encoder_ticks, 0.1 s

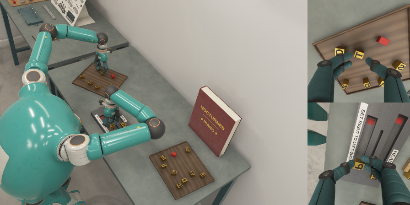R joints 114 48 -76 126 97 -86 84, 349 -38 65, 1 -1 -100, 95 31 1, 16, tips 0 -18 144, 12 13 145, -12 18 147. L joints 117 83 -102 88 -73 76 -59, 538 388 51, -1 0 -100, 10 -99 0, 31, tips 0 25 146, 12 -23 147, -12 -24 147. Torso joints 412. Base. Camera -229 -929 1336, 49 51 -71, 79 -59 12
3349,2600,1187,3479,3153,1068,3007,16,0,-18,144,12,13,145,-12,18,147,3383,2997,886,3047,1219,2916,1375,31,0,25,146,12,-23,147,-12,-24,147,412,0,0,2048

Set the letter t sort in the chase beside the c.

3348,2599,1186,3479,3152,1069,3006,1,0,-12,143,12,13,144,-12,9,144,3382,2995,885,3048,1216,2914,1377,31,0,25,146,12,-23,147,-12,-24,147,412,0,0,2048
